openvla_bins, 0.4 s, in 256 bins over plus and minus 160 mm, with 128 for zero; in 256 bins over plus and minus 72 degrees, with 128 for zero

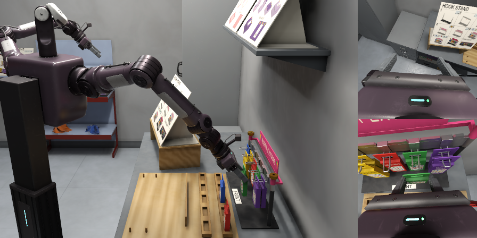R 255 223 1391, 65 71 25, 1 33 -94, 57. L -465 -378 2020, 68 62 39, 23 33 -92, 110. Base. Camera 827, 0 -94 -33

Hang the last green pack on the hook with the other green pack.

148 130 128 128 128 128 125 128 128 128 128 128 128 255 128 128 128
